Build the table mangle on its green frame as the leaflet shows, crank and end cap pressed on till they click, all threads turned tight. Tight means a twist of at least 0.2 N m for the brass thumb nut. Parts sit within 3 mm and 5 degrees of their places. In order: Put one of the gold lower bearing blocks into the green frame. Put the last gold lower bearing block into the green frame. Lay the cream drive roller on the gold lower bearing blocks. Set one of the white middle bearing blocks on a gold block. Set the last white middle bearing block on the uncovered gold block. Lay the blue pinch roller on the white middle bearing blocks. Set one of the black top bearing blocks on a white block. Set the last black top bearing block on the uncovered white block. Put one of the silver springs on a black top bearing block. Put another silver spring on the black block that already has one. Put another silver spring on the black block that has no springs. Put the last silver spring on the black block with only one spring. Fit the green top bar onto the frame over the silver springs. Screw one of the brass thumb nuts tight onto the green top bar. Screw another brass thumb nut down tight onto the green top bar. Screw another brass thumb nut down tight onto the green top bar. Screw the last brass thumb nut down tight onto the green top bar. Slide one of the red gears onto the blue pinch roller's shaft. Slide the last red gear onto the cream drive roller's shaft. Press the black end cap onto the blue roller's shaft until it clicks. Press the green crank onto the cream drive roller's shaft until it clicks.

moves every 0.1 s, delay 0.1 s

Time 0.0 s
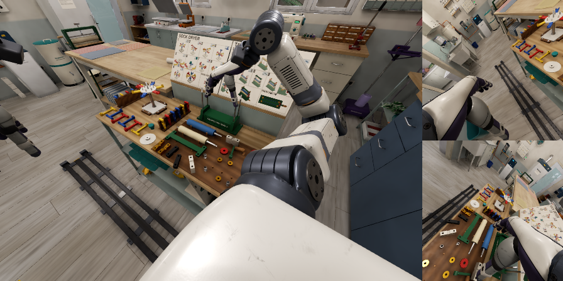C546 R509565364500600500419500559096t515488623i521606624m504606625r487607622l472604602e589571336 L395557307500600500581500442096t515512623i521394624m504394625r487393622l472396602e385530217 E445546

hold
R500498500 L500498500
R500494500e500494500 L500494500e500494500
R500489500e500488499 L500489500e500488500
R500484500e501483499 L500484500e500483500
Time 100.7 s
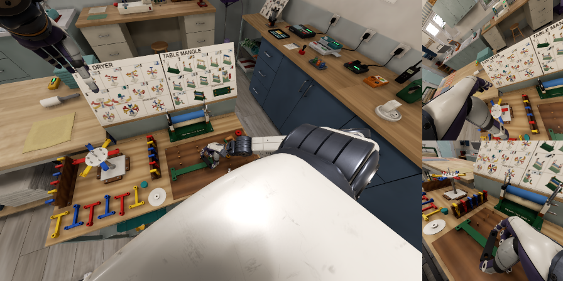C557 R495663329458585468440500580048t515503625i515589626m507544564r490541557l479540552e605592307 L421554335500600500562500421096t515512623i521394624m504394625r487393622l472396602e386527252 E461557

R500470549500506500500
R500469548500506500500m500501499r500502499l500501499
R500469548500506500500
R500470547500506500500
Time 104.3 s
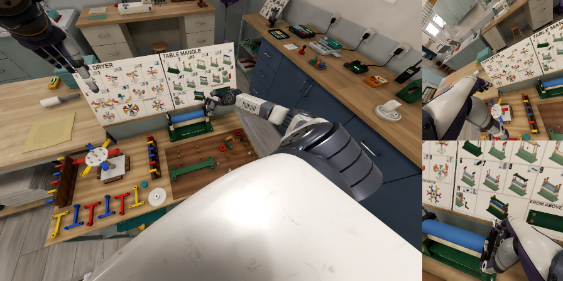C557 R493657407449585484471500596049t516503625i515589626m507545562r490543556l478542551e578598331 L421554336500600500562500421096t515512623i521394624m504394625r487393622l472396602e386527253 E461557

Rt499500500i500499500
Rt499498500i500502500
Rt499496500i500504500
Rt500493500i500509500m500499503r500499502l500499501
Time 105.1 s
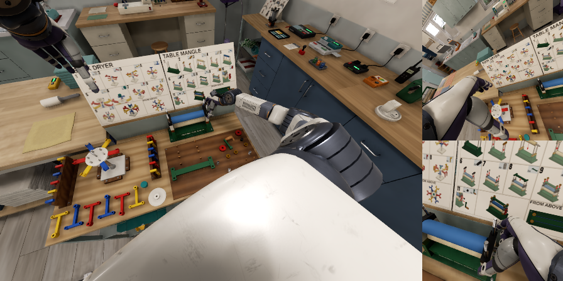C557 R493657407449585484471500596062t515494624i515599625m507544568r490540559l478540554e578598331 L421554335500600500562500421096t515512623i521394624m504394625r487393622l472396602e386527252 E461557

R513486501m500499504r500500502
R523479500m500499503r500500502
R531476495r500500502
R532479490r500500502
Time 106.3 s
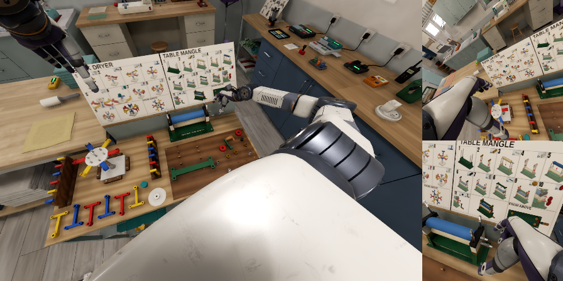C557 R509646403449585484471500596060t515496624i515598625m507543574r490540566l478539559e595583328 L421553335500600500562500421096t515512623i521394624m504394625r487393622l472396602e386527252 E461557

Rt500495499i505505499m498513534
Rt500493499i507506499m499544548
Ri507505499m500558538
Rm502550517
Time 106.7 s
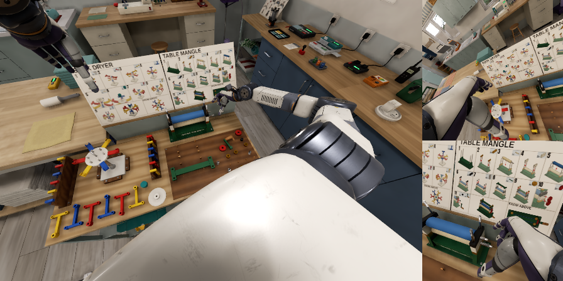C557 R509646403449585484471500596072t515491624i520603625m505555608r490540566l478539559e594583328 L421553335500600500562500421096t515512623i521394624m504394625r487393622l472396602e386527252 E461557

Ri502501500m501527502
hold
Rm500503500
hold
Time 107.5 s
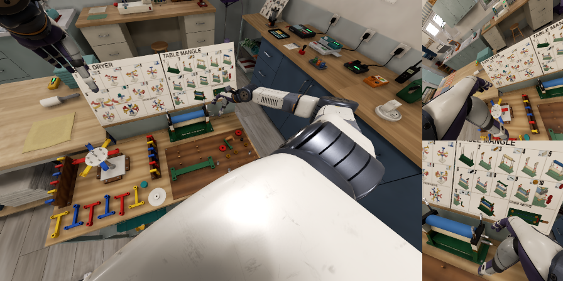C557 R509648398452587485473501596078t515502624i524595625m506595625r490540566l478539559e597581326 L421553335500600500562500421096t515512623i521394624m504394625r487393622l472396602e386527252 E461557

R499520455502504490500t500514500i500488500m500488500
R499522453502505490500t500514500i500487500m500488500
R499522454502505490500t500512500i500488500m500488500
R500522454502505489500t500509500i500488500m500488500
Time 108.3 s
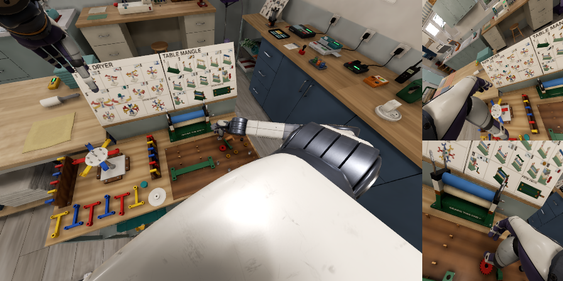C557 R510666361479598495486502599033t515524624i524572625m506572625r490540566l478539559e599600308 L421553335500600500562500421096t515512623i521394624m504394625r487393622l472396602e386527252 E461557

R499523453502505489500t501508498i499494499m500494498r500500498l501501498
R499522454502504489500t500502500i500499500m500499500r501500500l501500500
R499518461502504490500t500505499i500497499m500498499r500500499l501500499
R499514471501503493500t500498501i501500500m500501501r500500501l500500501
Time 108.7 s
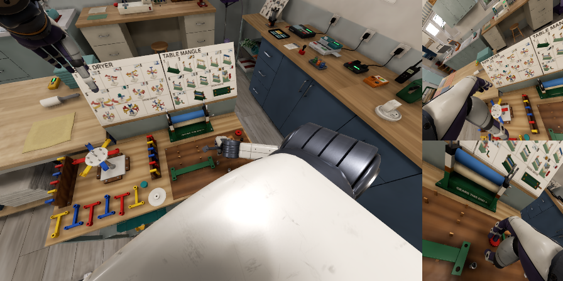C557 R510675341494600499493501600025t515528623i523567625m506568624r490540565l479539558e593611296 L421553335500600500562500421096t515512623i521394624m504394625r487393622l472396602e386527252 E461557

R500509482500502496500t500497501i500501500r500500501l500500501
R500505492
R500502498500500499500r500500501
hold
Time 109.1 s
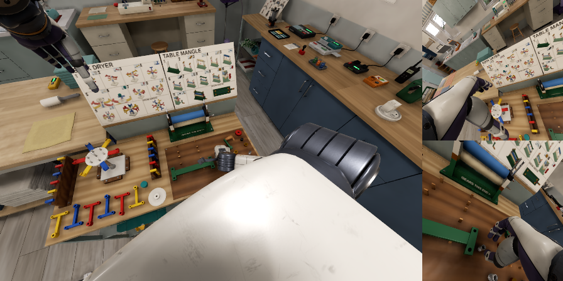C557 R510678335499600500496500600027t515526624i524568625m506568625r490540566l479539559e592614292 L421553336500600500562500421096t515512623i521394624m504394625r487393622l472396602e386527253 E461557

hold
R501508501
R502516501
R502521500
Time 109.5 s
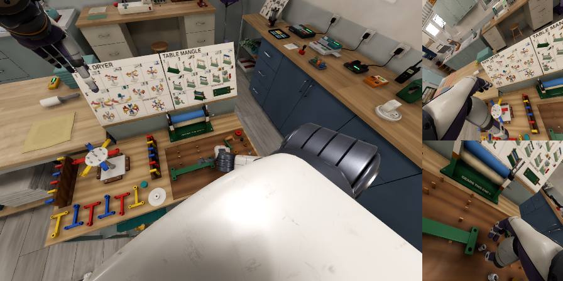C557 R510679335500600500496500600028t515525624i524568625m506569625r490540566l479539559e591614292 L421553335500600500562500421096t515512623i521394624m504394625r487393622l472396602e386527252 E461557

R501521499
R500520499e495504499
R500516500
R500509501
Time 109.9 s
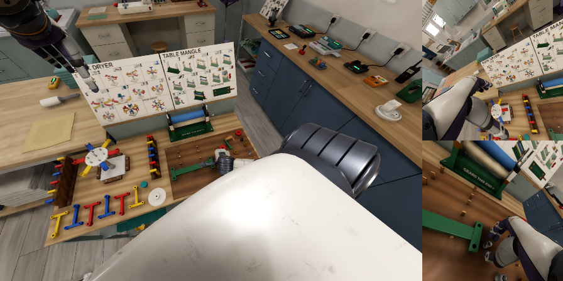C557 R510689335500600500496500600028t515525624i524568625m506569625r490540566l479539559e589616291 L421553335500600500562500421096t515512623i521394624m504394625r487393622l472396602e386527252 E461557

hold
hold
hold
Rt500506500i500496500m500496500
hold
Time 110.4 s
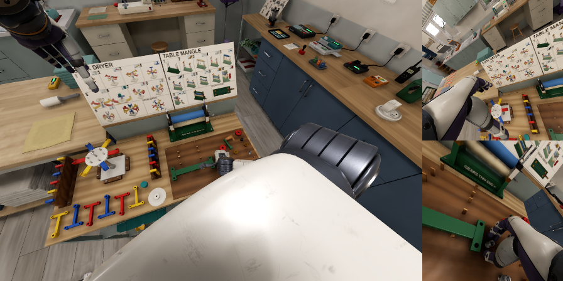C557 R510691335500600500496500600028t515525624i524568625m506568625r490540566l479539559e589616291 L421553335500600500562500421096t515512623i521394624m504394625r487393622l472396602e386527252 E461557

Rm500496500
Rt500505500i500496500m500496500
Rt500504500i500496500m500496500
Rt500504500i500496500m500495500
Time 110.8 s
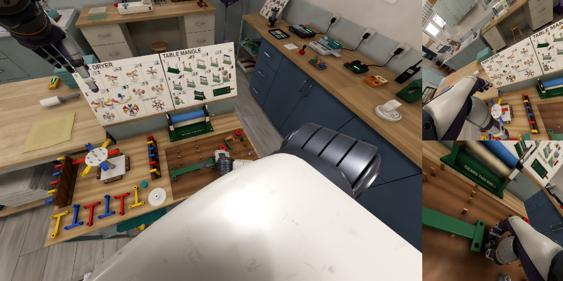C557 R510691335500600500496500600014t515533625i524562625m506562625r490540566l479539559e589616291 L421553335500600500562500421096t515512623i521394624m504394625r487393622l472396602e386527252 E461557

Rt500505500i500496500m500495500
Rt500505500i500496500m500495500
Rt500500499i500501500m500495500
Rt500499499i500501500m500495500
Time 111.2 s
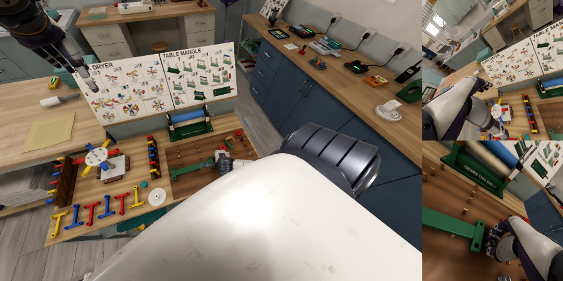C557 R510690335500600500496500600009t515535625i524560626m506558625r490540566l479539559e589616291 L421553335500600500562500421096t515512623i521394624m504394625r487393622l472396602e386527252 E461557

Rt500506498i499497499m500499499
Rt500512497i499494499m500499498r500500497l500500498
Rt500511498i499495499m500500499
Rt501509498m500498499l501500497
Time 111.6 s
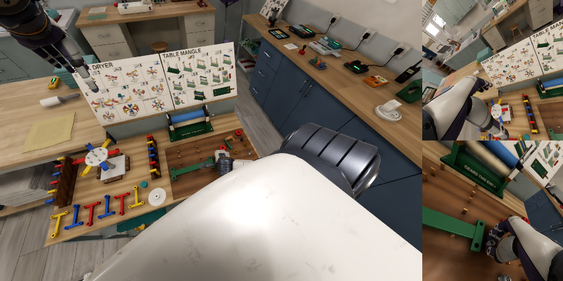C557 R510691335500600500496500600007t515537624i524560626m506557625r490540564l479539558e589616291 L421553335500600500562500421096t515512623i521394624m504394625r487393622l472396602e386527252 E461557

R499493500i499494498m500496498r500500497l501501497
R499481501
R494471506500501499500r500500497l500500498
R486466514t501509497r500500497l500500498
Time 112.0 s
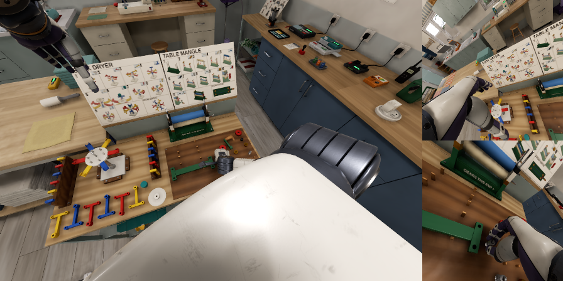C557 R509683336500600500496500600007t515537625i524560626m506557625r490540561l479540555e590616292 L421553336500600500562500421096t515512623i521394624m504394625r487393622l472396602e386527252 E461557

R476466522500502500500t501510497l500500498
R469468528500503500500i499494498r500501497l500501498e470511521
R465470532500504500500l500501498e463513524
R465472532500504500500e459512524
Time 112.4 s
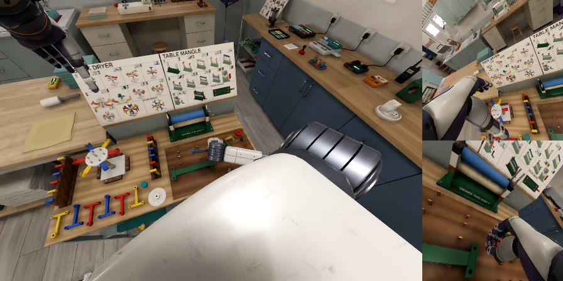C557 R499671345500600500499500600007t515537624i524560626m506557625r491541558l479540553e582619297 L421553336500600500562500421096t515512623i521394624m504394625r487393622l472396602e386527253 E461557

R464471532500504500500t501510497r499501498l500501499e456510524
R465470532500504500500t502511497i499493498l500501499
R465471532500504500500r499501499
R464471532500504500500m500496498r500502499
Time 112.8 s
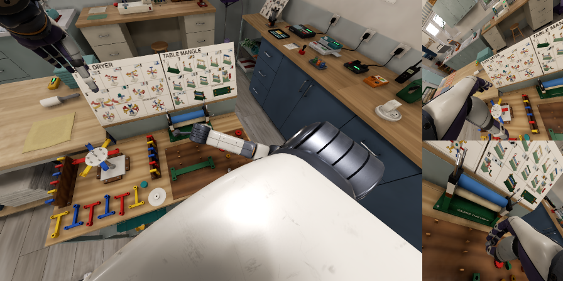C557 R485659359500600500505500600006t515537625i524560626m506557625r490542556l478542551e565623308 L421553335500600500562500421096t515512623i521394624m504394625r487393622l472396602e386527252 E461557

R465471532500504500500t501511496
R465470532501504500500
R464471532501504500500e454486525
R464473531500503500500e455482524
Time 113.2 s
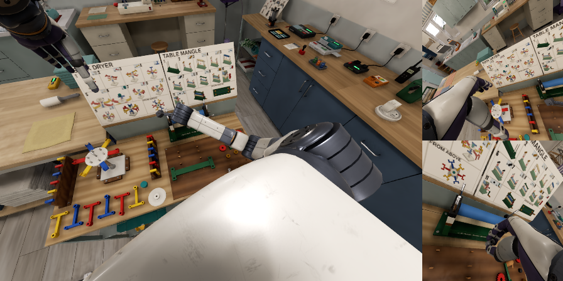C557 R470647373500600500511500599006t515538624i524560626m506557625r490543556l478542551e545621318 L421553335500600500562500421096t515512623i521394624m504394625r487393622l472396602e386527252 E461557

R462475531500504500500e453479521
R459479531501504500500
R456483530501504500500
R455488528501504500500
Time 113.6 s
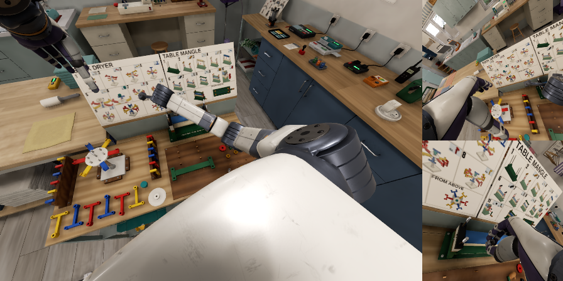C557 R451637388501600499518501598006t515538624i524560626m506557625r490543556l478542551e519610328 L421554335500600500562500421096t515512623i521394624m504394625r487393622l472396602e386527252 E461557

R459492524501503500500
R468496517501502501500
R480499510501502501500
R492500505
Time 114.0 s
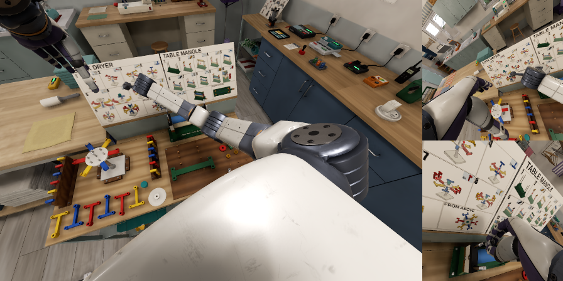C557 R437634396501600500521500598006t515538624i524560626m506557625r490543556l478542551e504600330 L421554335500600500562500421096t515512623i521394624m504394625r487393622l472396602e386527252 E461557

Ri498492497
hold
hold
R501503499
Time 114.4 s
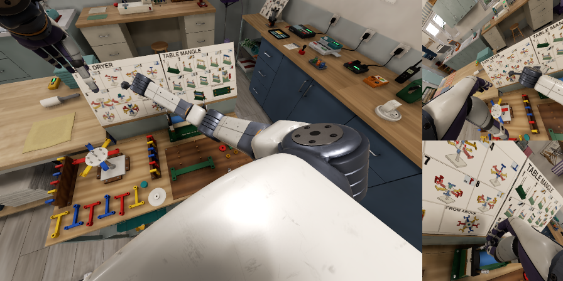C557 R437634396500600500522500598006t515537624i524560625m506557625r490543556l478542551e503599330 L421554335500600500562500421096t515512623i521394624m504394625r487393622l472396602e385527252 E461557

R502506498
R502507499
R502507500
hold
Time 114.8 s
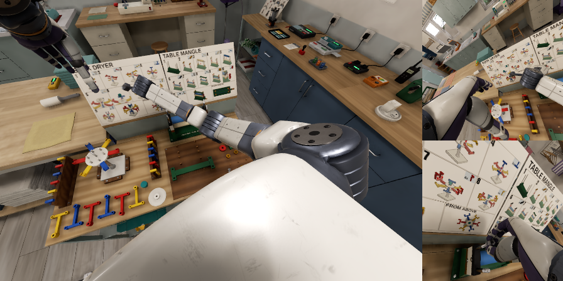C557 R437636396500600500522500598006t515537624i524560625m506557625r490543556l478542551e504601330 L421554335500600500562500421096t515512623i521394624m504394625r487393622l472396602e386527252 E461557

hold
hold
R500517500
R500533500
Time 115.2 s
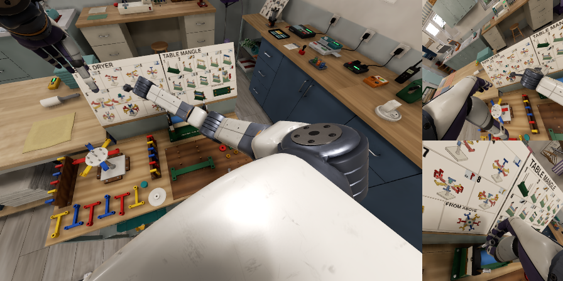C557 R437639396500600500522500598006t515537624i524560625m506557625r490543556l478542551e504601329 L421554336500600500562500421096t515512623i521394624m504394625r487393622l472396602e386527253 E461557

R501535500
R500526500
R500517500
R501508500
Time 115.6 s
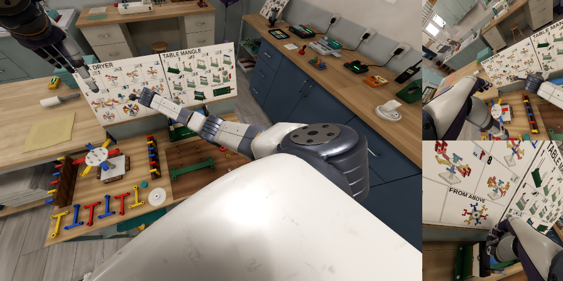C557 R437650396501600500522500598006t515537624i524559625m506557624r490543556l478542551e503603327 L421554335500600500562500421096t515512623i521394624m504394625r487393622l472396602e386527252 E461557

R501502500
hold
hold
hold
Rt501506499i499496499m500498500
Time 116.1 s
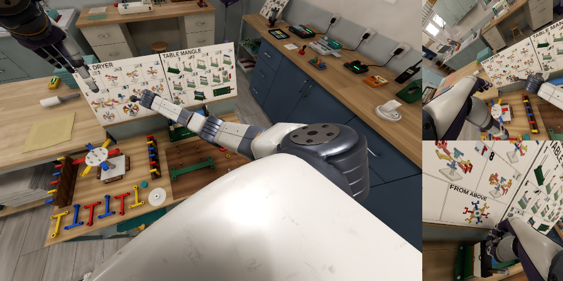C557 R437651396500600500522500598006t515537624i524559625m506557624r490543556l478542551e503604327 L421554335500600500562500421096t515512623i521394624m504394625r487393622l472396602e386527252 E461557

Rt500501500i500501500m500499500
Rt500498500i500502500m500502500
Rt500496500i500504500m500505500
Rt499489499i500510500m500511500r500499502l500499501
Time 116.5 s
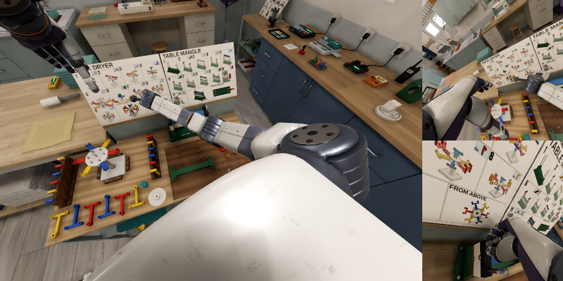C557 R438651396500600500522500598009t516535625i524561625m506558625r490543556l478542551e503604327 L421554336500600500562500421096t515512623i521394624m504394625r487393622l472396602e386527253 E461557

Rt499489499i500510499r500496503l501497503
Rt500493500i500505500r500499505l501498505
Rt500498500i499500500r500499504l500499503
R499493500r500501505l500500502
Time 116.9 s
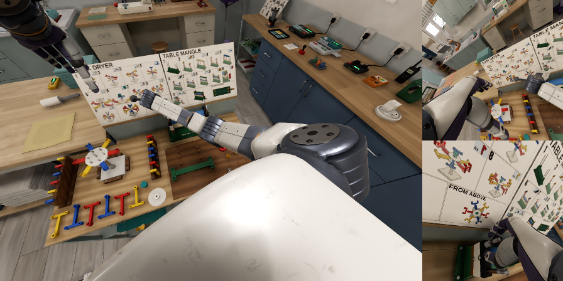C557 R438651396500600500522500598029t515525624i524570625m506568625r490541560l479539555e503604327 L421554335500600500562500421096t515512623i521394624m504394625r487393622l472396602e386527252 E461557

R499479500r500499505l500500502
R504467501499499500500e507495510
R512462502499498500500r500500502
R526472505500496500500r500500501l500500502
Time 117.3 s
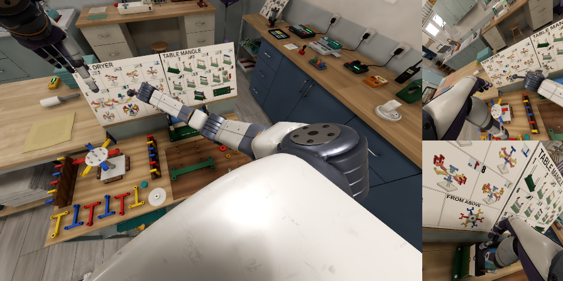C557 R440640396500600500520500598028t515525624i523569625m506568625r490540565l478539557e507602330 L421553335500600500562500421096t515512623i521394624m504394625r487393622l472396602e386527253 E461557

R541490507500492500500
R551507501499490500500
R550515489499490500500l501500501
R545519476500490500500l501500501
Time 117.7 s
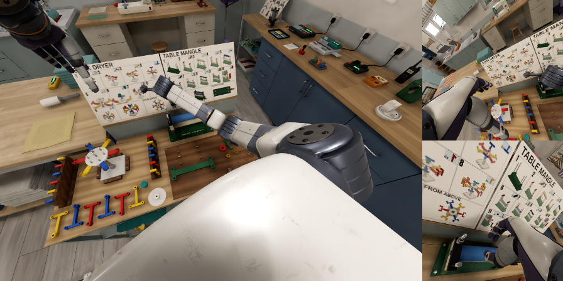C557 R458639395500600500508500600028t515525624i523569625m506568625r490540566l478539559e527610330 L421553335500600500561500421096t515512623i521394624m504394625r487393622l472396602e385527252 E461557

R540520467500490500500e558519484
R536521462500490500500e556515482
R535521461499490500500e554511480
R536521462499490499500e553507479
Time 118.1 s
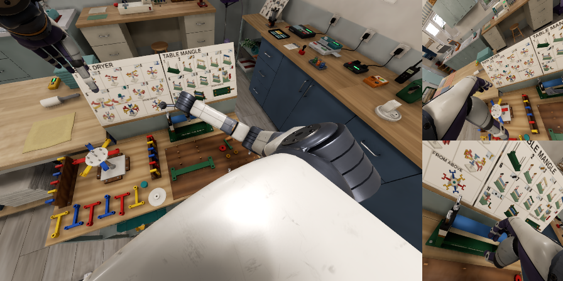C557 R474648380500600500493500600028t515525624i523569625m506568625r490540566l479539559e551618322 L421554336500600500562500421096t515512623i521394624m504394625r487393622l472396602e386527253 E461557

R536520463499490500500
R536521462499490500500
R536521461500490500500
R535521461500490500500
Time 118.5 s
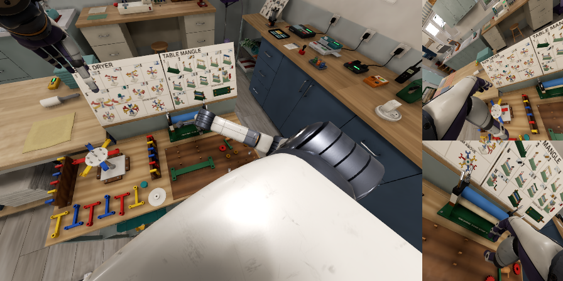C557 R487656366500600500480500598028t515525624i523569625m506568625r490540566l479539559e568618314 L421554335500600500561500421096t515512623i521394624m504394625r487393622l472396602e385527252 E461557

R536521462499491500500e550482480
R536521463499491500500e548477482
R536521462500490500500e545474481
R536521462500490500500e541472481
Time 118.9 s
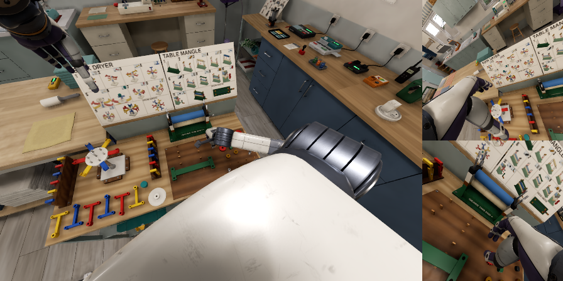C557 R504665347500600500465500594028t515525624i523569625m506568625r490540566l479539559e593608303 L421553335500600500562500421096t515512623i521394624m504394625r487393622l472396602e386527252 E461557

R536521462499490500500e537470482
R535520462499491500500e532470483
R535520462500491500500e529471483
R531518466500491500500
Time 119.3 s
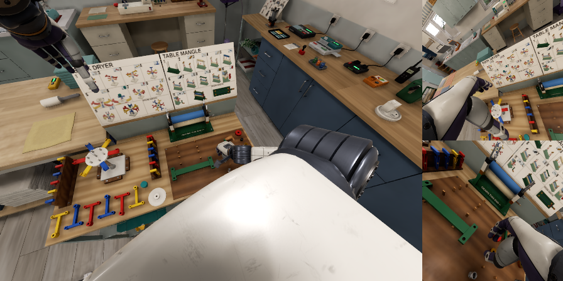C557 R517673333500600500454500589028t515525624i523569625m506568625r490540566l479539559e605599297 L421554335500600500562500421096t515512623i521394624m504394625r487393622l472396602e386527252 E461557

R524514475500493500500
R515509484499496500500
R507505493
hold
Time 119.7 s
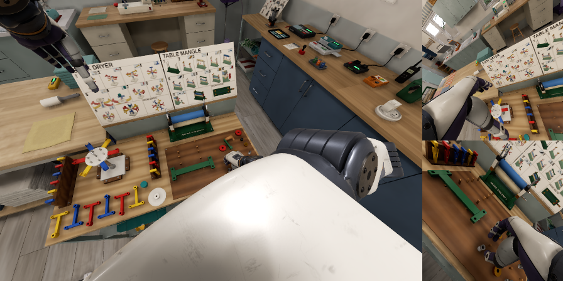C557 R526678323500600499446500584028t515525624i523569625m506568625r490540566l479539559e612590291 L421553336500600500562500421096t515512623i521394624m504394625r487393622l472396602e385527253 E461557

hold
hold
R500508501
R499517501501500500500
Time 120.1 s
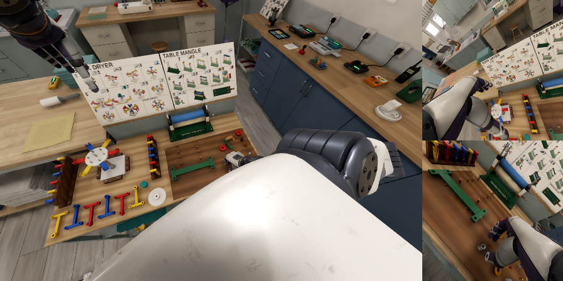C557 R526679324500600499446501584028t515525624i523569625m506568625r490540566l479539559e612591291 L421553335500600500562500421096t515512623i521394624m504394625r487393622l472396602e386527252 E461557

R499521501
R499521500
R500520500
R500516500
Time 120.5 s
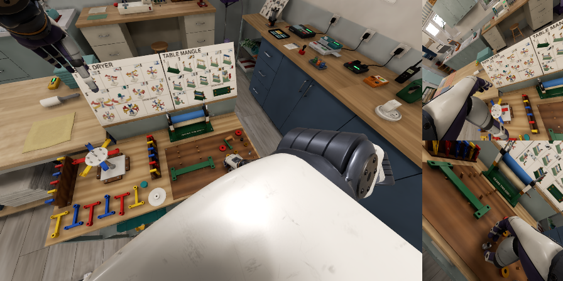C557 R526687324500600500446500584028t515525624i523569625m506568625r490540566l479539559e610596288 L421553335500600500562500421096t515512623i521394624m504394625r487393622l472396602e386527252 E461557

R501509500
R500503500
hold
hold
Rt500505500i500496500m500496500
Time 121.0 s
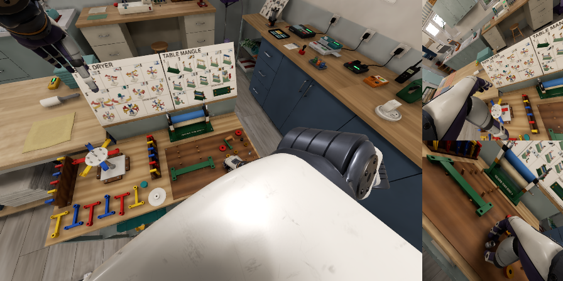C557 R526690324500600500446500584028t515525624i523569625m506568625r490540566l479539559e608599286 L421553335500600500562500421096t515512623i521394624m504394625r487393622l472396602e386527252 E461557

hold
Ri500496500
Rt500504500i500496500m500496500
Rt500504500i500496500m500496500
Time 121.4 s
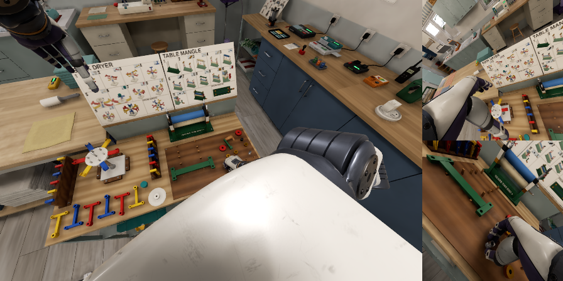C557 R526690324500600500446500584018t515530624i523564625m506564625r490540566l479539559e608599286 L421553335500600500562500421096t515512623i521394624m504394625r487393622l472396602e386527252 E461557

Ri500496500
Rt500504500i500496500m500496500
Rt500504500i500496500m500496500
Rt500504500i500495500m500496500
